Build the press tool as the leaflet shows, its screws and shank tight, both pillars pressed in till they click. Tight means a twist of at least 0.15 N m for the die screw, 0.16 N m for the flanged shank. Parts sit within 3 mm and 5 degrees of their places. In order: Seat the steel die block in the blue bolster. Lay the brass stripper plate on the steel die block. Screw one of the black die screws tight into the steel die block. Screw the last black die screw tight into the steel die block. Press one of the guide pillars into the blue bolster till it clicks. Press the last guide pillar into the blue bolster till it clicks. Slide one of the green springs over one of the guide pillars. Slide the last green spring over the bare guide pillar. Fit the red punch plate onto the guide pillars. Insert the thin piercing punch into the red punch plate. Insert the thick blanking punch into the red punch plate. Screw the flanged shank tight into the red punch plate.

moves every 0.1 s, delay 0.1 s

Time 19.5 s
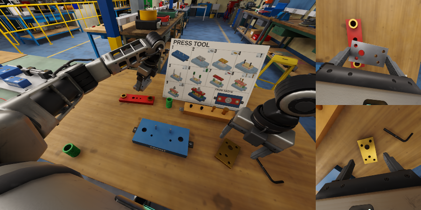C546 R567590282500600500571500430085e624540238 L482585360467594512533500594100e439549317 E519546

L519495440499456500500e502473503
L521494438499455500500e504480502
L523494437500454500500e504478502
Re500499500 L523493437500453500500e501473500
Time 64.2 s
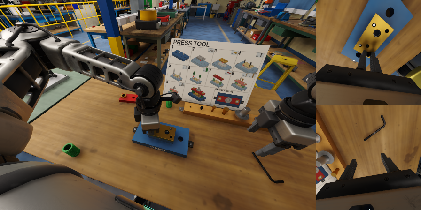C546 R579585283500600500473500404071e627538230 L495592296499600499511500401012e427526315 E519546

R494499512500490500463 L500500501500501500510
R487498525500479500500 L500498501
R479496539500468500500e483497543 L499486501500500499500
R474495547500461500500 L496471502501497499500
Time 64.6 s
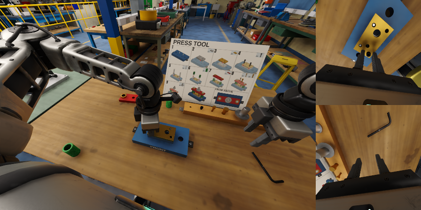C546 R576584290500600499493499400034e623538241 L495591296499600499511499401022e426525315 E519546

R471494552501457500500 L482461510500486500500
R470495553501455500500 L468459519500475500500
R470497554501454500500 L455467527500466500500
R472499552501456500500 L448477531500460500500e448500466
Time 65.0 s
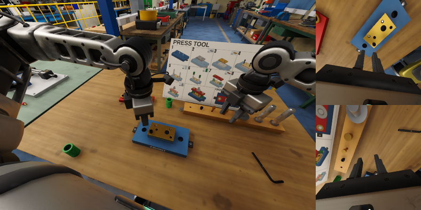C546 R565582309500600499547500412034e613537257 L488577300500600500530500404022e416520310 E519546

R477505544501463500500 L445484534499457500500e451505463
R482510534501472500500 L444487534500456500500
R490513520501483500500 L444488534500456501500
R496511508501493500500 L445488534500457501500
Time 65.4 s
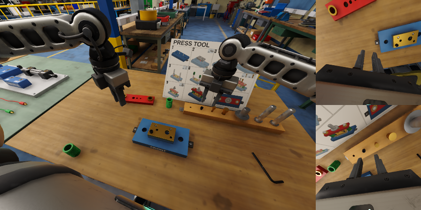C546 R554584328500600499586500449034e598537271 L465569314501600500579499439022e395522294 E519546

R500508502 L448489532500459501500
R500504501 L452490529500463501500
L465493522500473501500
L479496514501484501500
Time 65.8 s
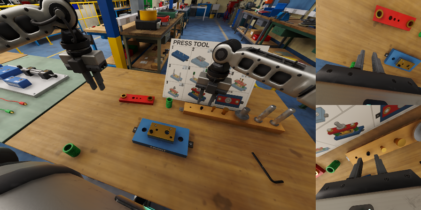C546 R553588330500600500589500455034e596539272 L443564327501600499600499495022e387527284 E519546

R501501499 L492498506501493501500
L498499502
R500500500
hold
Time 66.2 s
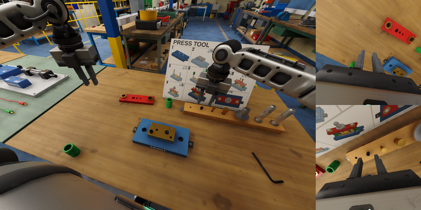C546 R553588330500600500589500455034e596539272 L437563331500600500600500510022e386527283 E519546

hold
R500500500
R500502500
R500511501
R501521502
R501522501
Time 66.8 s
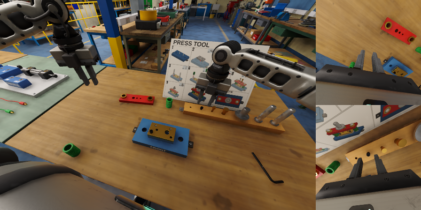C546 R553589330500600500589500454034e596540272 L437563331500600500600500510022e386527283 E519546

R500515500
R500508500
hold
hold
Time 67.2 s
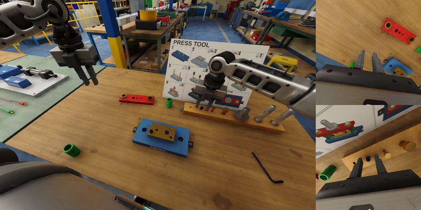C546 R554596331500600500589500455034e595543272 L437563331500600500600500510022e386527283 E519546

R500499500500499500465
hold
hold
hold
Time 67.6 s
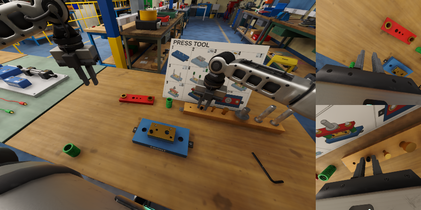C546 R554596331500600500589500455012e595543272 L437563331500600500600500510022e386527283 E519546

hold
hold
R500486500e500489502
R500471500
R498454498500499500500
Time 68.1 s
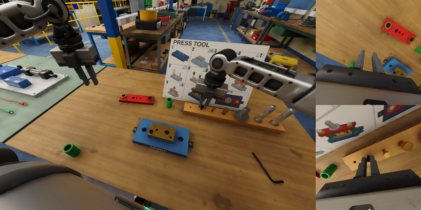C546 R554592331500600500589500455011e595541272 L437563331500600500600500510022e386527283 E519546

R495446495499495500500
R486445487499485500500
R475453477500475500500e498475500
R465473466500464500500e500477498
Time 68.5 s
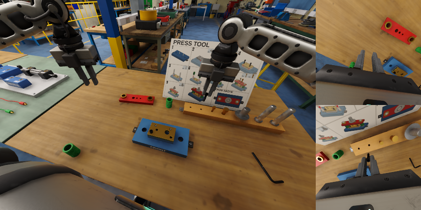C546 R549571327500600500595500469011e595531273 L437563331500600500600500510022e386527283 E519546

R460493459500457500500e498487500
R457506456499454500500e495500503
R455511456499453500500e488507508
R455515457499453500500e485510510
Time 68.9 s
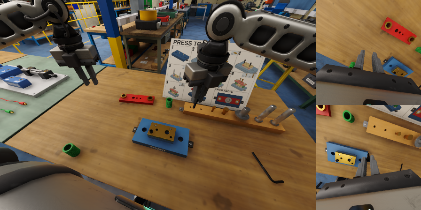C546 R532567309501600500595499531011e594525273 L437563331500600500600500510022e386527283 E519546

R457517459499455501500e481508511
R465520465499463501500e481510510
R473521474500472501500
R484518485500484501500
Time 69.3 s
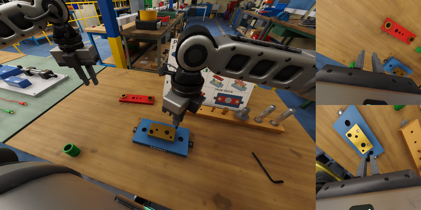C546 R516575293500600500560500580011e587529277 L437563331500600500600500510022e386527283 E519546

R493513494500494500500
R499508498
R500505500500500500500
hold
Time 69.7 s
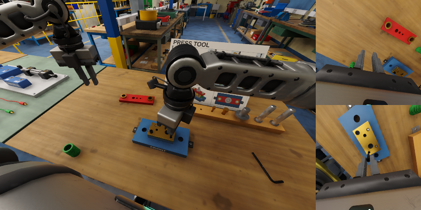C546 R513580290500600500552500586011e584533279 L437563331500600500600500510022e386527283 E519546

hold
hold
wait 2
R501506501
R502511502501500501500
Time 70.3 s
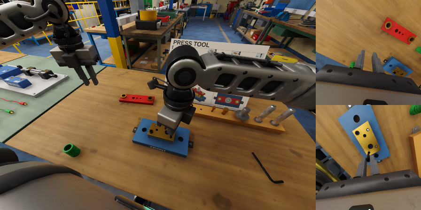C546 R513581290500600500552500585011e584533279 L437563331500600500600500510022e386527283 E519546

R502511501
R501509501
R500513500
R500517500
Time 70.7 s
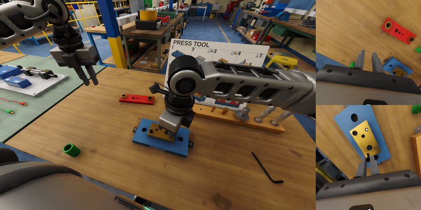C546 R514586291499600501552500585011e585536278 L437563331500600500600500510022e386527283 E519546

R500516500
R500512500500504500500
R500506500500525500500
R500502501500547499500
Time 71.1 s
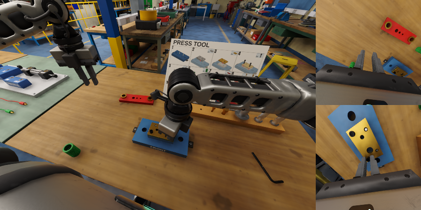C546 R514591291499600501557500582012e585539278 L437563331500600500600500510022e386527283 E519546

R500502501500559499500
R500502501500562500500
R500501501500562500500e500502500
R500501501500562500500
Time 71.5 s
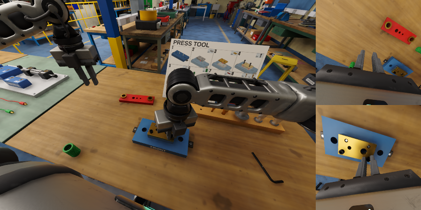C546 R513591291500600501599500512011e585541278 L437563331500600500600500510022e386527283 E519546

R500501501500562499500
R500501501500562499500 L500500500
R501501501500562500500
R501501501500562500500
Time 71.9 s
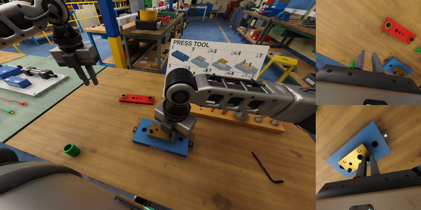C546 R513591291501600501571500430011e584542278 L437563331500600500600500510022e386527283 E519546

R501501501500562500500
R501501501500562500500e499502500
R501501501500562500500
R501501501500562500500
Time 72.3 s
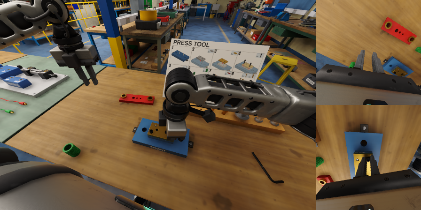C546 R513591291500600500478500402011e584544278 L437563331500600500600500510022e386527283 E519546

R501501500499562500500
R501501500499562500500
R501501500500562500500
R501501500500561500500e500504499
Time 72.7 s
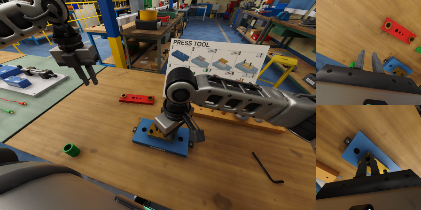C546 R513591291500600499410500456011e583547277 L437563331500600500600500510022e386527283 E519546

R501501500499561500500e503493500
R501501500499562500500
R501501500500562500500e503499499
R501501500500561500500
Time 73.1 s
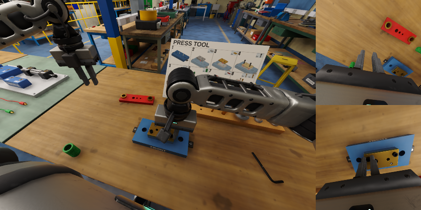C546 R514591291499600499410499543011e584546277 L437563331500600500600500510022e386527283 E519546

R500501500500561500500
R500501500500557500500
R500501500500537500500
hold
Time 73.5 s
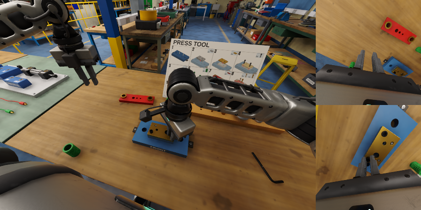C546 R514591291499600500464499593011e584549277 L437563331500600500600500510022e386527283 E519546

hold
R500501500500500500500
hold
R500500500500499500510
R500500500500497499500
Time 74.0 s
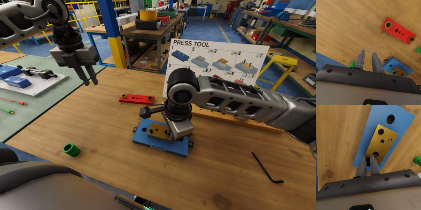C546 R514591291499600500466499594012e584549277 L437563331500600500600500510022e386527283 E519546

R500499500500492499500
R500498500500472499500
R500499500500452500500
R500500500500442500500e502491501
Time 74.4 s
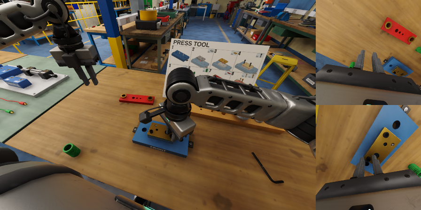C546 R514591291500600500441500581021e583548277 L437563331500600500600500510022e386527283 E519546

R500500500500441500500
R500500500500440500500
R500500500500440500500
R500500500500440500500
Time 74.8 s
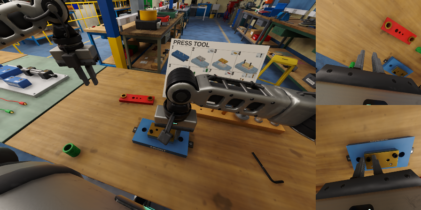C546 R514591291500600500400500506021e584545278 L437563331500600500600500510022e386527283 E519546

R500500500500440500500
R500500500500440500500
R500500500500441500500
R500500500500441500500
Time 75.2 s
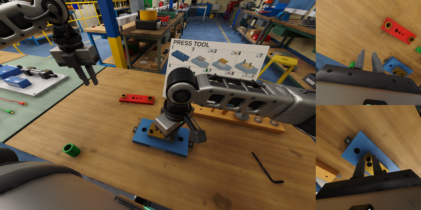C546 R514591291500600500440500420021e584543278 L437563331500600500600500510022e386527283 E519546

R500500501500440500500e500491501
R500500500500440500500
R500500500500440500500
R500500500500440500500
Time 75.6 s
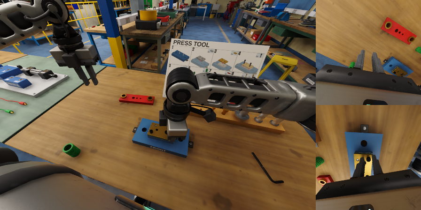C546 R514591291500600500512500401021e584541278 L437563331500600500600500510022e386527283 E519546

R500500500500440500500
R500500500500440500500
R500500500500440500500
R500500500500440500500
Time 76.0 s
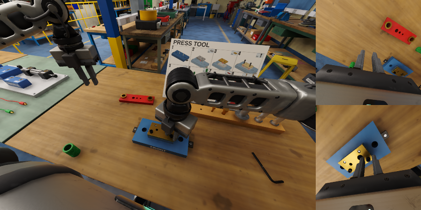C546 R514591291500600500584500446021e584540278 L437563331500600500600500510022e386527283 E519546

R500500500500440500500
R500500500500441501500
R500500500500441501500e500495500
R500500500500440500500
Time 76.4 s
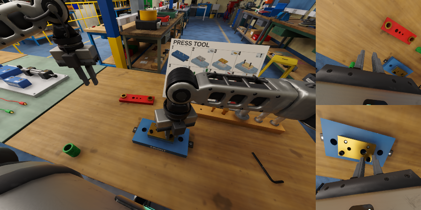C546 R514591291500600500592500540021e585539278 L437563331500600500600500510022e386527283 E519546

R500500500500443500478
R500500500500462500500
R500500500500487500500
R500500500500520500500
